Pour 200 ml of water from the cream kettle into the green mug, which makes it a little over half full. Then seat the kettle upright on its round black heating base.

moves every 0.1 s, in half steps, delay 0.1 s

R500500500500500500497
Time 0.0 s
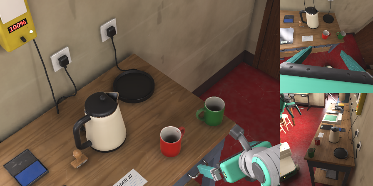C548 R545742403479579558589491544128e593765315

R493502504
R479506510501498501493
R457512519501496504500
R436518529504494507491
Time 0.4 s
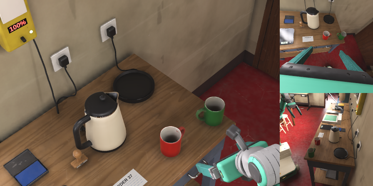C548 R542743404478578559589492545118e592765316

R418524539504492507500
R406526542504490510491
R401528544506488511500
R399528546506488511491
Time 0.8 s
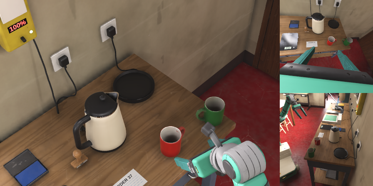C548 R524748412471575559587495549100e585770323

R398528547506488511500
R398528544504488513491
R398528544504488513500
R398528544506490511491
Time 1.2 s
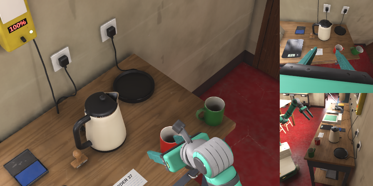C548 R503754422461570559583499556082e579774332

R398528544506490511500
R399528543506488511492e476510538
R401528544506488511500
R401528544504488513492
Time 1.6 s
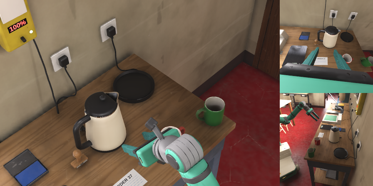C548 R481761431452565559579502561065e572777340

R401532547504488513500
R403536547504490510495
R408542549506492509500
R413548549504492507500
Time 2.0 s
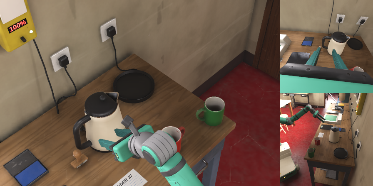C548 R460768441445560557575505566052e566778350

R426552548501494507500
R440552545
R457542534501496504500
R473530521
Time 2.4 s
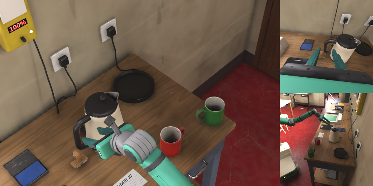C548 R446779451441558556573507568052e561779360

R486516511
hold
R500500500500500500500
hold
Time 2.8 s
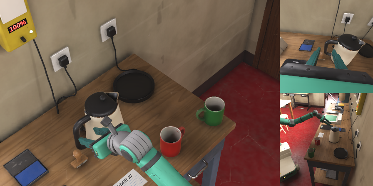C548 R443782453440557556572507569052e560780364

R500498500
R496502504
R487510510
R477522520
R469530531
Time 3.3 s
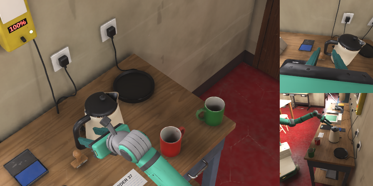C548 R442783454440557556572507569052e559779365

R463536536
R462538538
R460538536
R463536536
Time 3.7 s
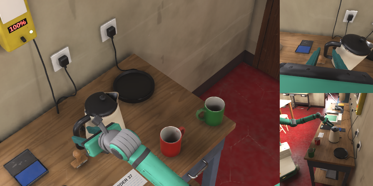C548 R435790461441558556572507569052e555778372

R469530531
R474524525
R479518518
R486516514
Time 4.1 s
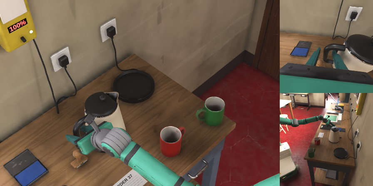C548 R427797468441557556572507569052e552775379

R491510508
hold
hold
R500498500500500500460
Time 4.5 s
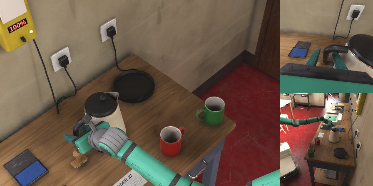C548 R425800470440557556572507569052e551775382

R500500500500500500460
R500500500500500500460
R500500500
hold
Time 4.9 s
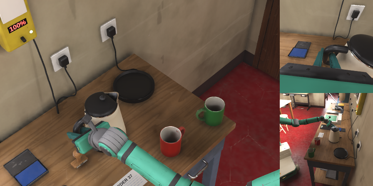C548 R425799470441557556572507569023e551774382

hold
R500498500503500497500
R501496501506500494500
R503492503511500489500
R504486504519500482500
R504482504523500478500
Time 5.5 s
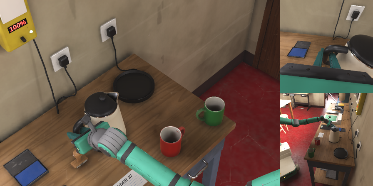C548 R425799470442557557572504569023e550774382

R504474504524500476500
R504460501520500480500
R504444501514500486500
R504428499
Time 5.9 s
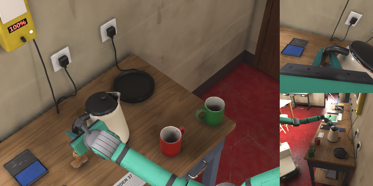C548 R426796470448557564572488569028e549772383

R504426499
R503444497
R503464500
R503480500
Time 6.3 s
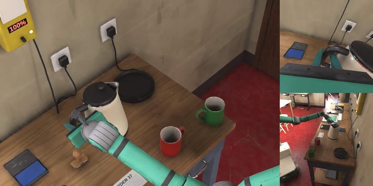C548 R426784470448556565571487569029e546767382

hold
hold
R504494499507500490500
R504494499510500487500
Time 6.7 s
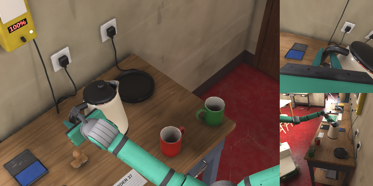C548 R426782470448556565572487569029e546766381

hold
R503494500507500490500
R503494500
R503494500507500490500
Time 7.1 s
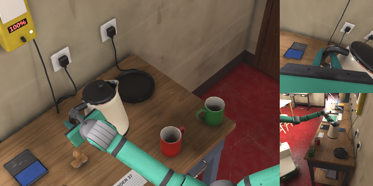C548 R426782470450556566571484568029e546765382

hold
R504492499
R506492500
R513492507507502493500
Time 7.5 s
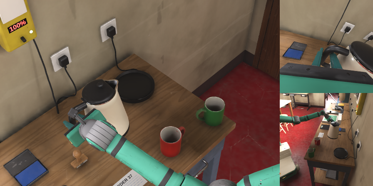C548 R426782470450556566571483568029e546765382

R521492516507508493500
R532488527510514496500
R544486539510518499500
R556486549510524499500
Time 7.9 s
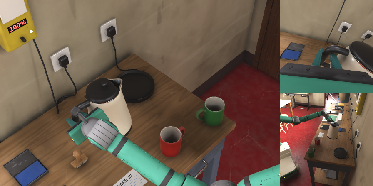C548 R429781474453555569575484564029e546767382

R565482554511528500500
R569482559511530500500
R570482560510530501500
R569482559510530501500
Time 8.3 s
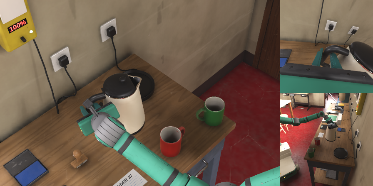C548 R442779485464549579587487548029e548771383

R570482557510530501500
R569484559510530501500
R569482559508530500500
R570484557507530501500
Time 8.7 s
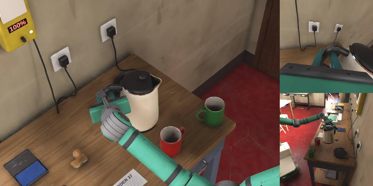C548 R456776498479542588596493527029e550775387

R570484557507530501500
R570486557507530501500
R567484554506530500500
R569484556504530501500
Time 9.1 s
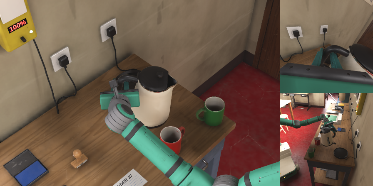C548 R471774511496537593600500504029e550776392

R569482556504530501500
R570486554503530503500
R570486554504530504500
R569484553504530504500
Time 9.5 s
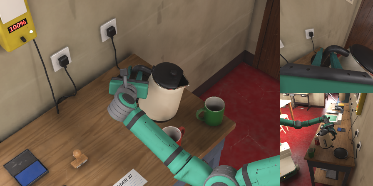C548 R485772523515534593598508482029e549775400

R569484553503530503500
R569484553503530503500
R569486553503528503500
R567486551501528504500
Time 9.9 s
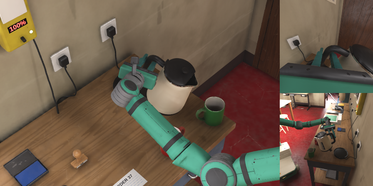C548 R500769535533531589591517461029e548772410

R567486551497530506500
R567484551497530506500
R567486551500530506500
R566486550499528507500
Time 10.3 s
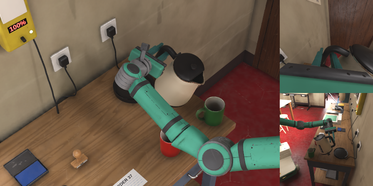C548 R514767546549532581578525443029e547766422

R566486550497528508500
R566484550499530507500
R566486550499530507500
R565486546499528510500
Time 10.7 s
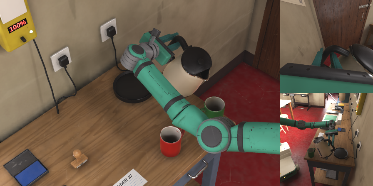C548 R528765557563534570562532428029e548758437

R563486542501528510500
R561488536506526511500
R558488527508524511500
R551486515513520513500
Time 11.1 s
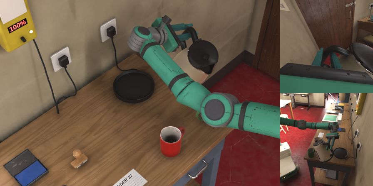C548 R542764567574536557542541419029e552749452

R544486502517518511500
R531490483521512510500
R521492470524506507500
R512490460527502504500
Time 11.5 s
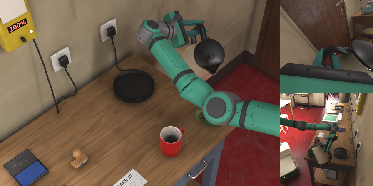C548 R552762568577536553527557422026e553752453

R509490458530500504500
R507492456530500504500
R509494458527500504500
R509494460527500504500
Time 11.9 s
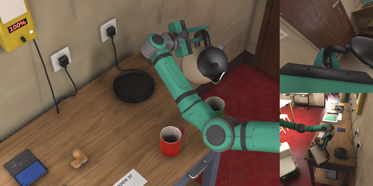C548 R554761560575526560523575438023e553768439

R506496463525502503500
R506498469523502503500
R504498476517502503500
R503498483514500503500
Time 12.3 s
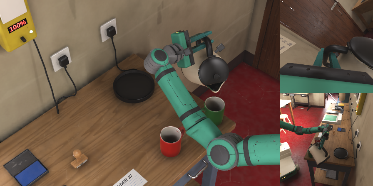C548 R556762552574517565520587455023e557779431

R503498489510502501500
R503496494506502500500
hold
R500494500501500501500
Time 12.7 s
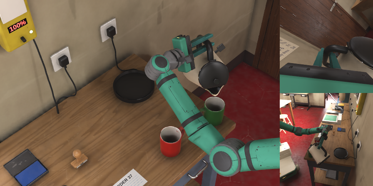C548 R556762550575513565518590461023e559782430

R500494500503500503500
hold
hold
R500494500501500499500
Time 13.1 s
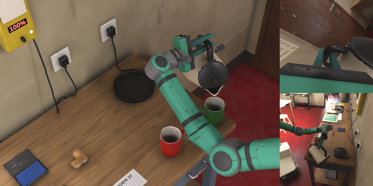C548 R556762550574514565517591462023e559782430

hold
R500494500503500500500
hold
hold
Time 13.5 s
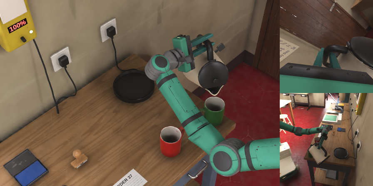C548 R556762550575513565517591462023e559783430

hold
hold
hold
hold
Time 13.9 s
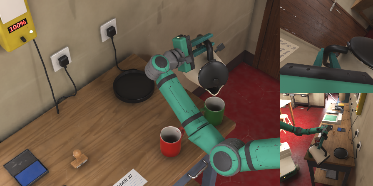C548 R556762550575513565517591462023e559783430

hold
hold
hold
hold
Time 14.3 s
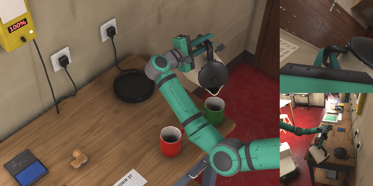C548 R556762550575513565517591462023e559783430

hold
R499492493504500501500
R499488487506502503500
R500484483508502503500
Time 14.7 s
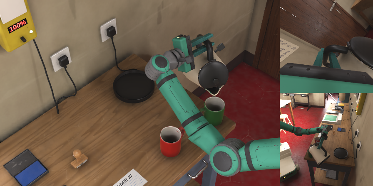C548 R556762549575513565517591463023e559783429

R502480484511500503500
R503480483514500503500
R503480483514500503500
R504482484513500502500
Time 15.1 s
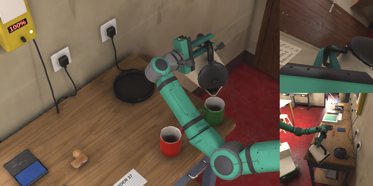C548 R556759546574510566515594469023e560785427

R503484486510502501500
R503486489508502500500
R501486493507500501500
R503490494507500501500
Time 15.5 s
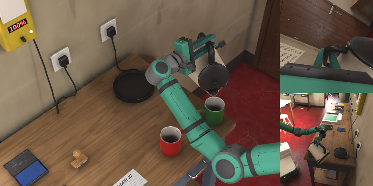C548 R557757543575507566514596475023e561787426

R500490494507500501500
R500490494507500501500
R500490494507500501500
R503492494507500501500
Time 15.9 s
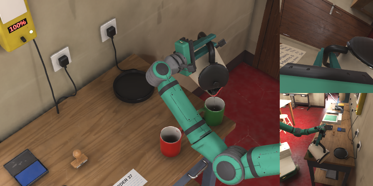C548 R557756542575505566513597478023e561788425

R503490494507500501500
R503490494507500501500
R500492494
R500492494506500500500
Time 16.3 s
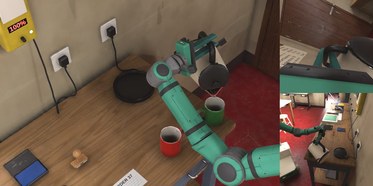C548 R557755541575504567512597481023e562788424

R501490496507500501500
R503490494507500501500
R503492494507500501500
R500492494507500501500
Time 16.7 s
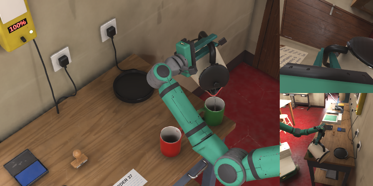C548 R558754540574503567512598483023e562789424

R501490496507500501500
R500490494507500501500
R503490494507500501500
R503492494507500501500
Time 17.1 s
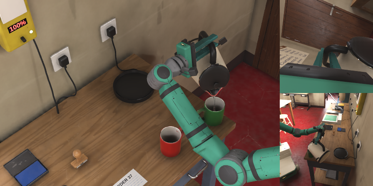C548 R558754539574502567511598485023e563790423

R503492494508500500500
R500492494
R500490494507500501500
R503490494
